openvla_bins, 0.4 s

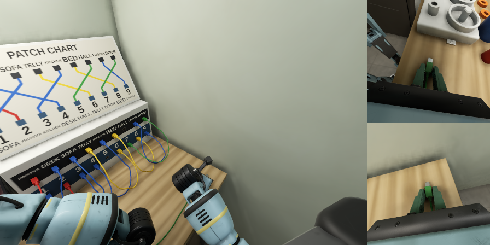R 91 247 686, 40 31 86, 79 35 -50, 21. L -195 453 376, -40 91 -4, -80 -33 51, 20. Base. Head -22 34. Camera 604, 0 -83 -56

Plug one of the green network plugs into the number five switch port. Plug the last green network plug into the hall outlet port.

128 127 127 128 128 128 0 128 127 127 128 129 128 0 128 128 128 128 128
